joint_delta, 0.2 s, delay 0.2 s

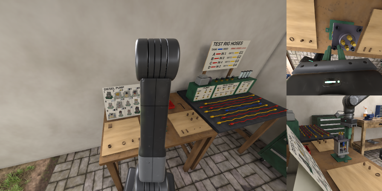R joints -7 23 103 0 54 -26, 448 -20 161, 0 0 -100, 54 -84 0, 20. Torso joints 458. Base. Camera -81 11 700, 83 11 -55, 13 -99 0

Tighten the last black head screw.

R500499502501498001500 B500500500
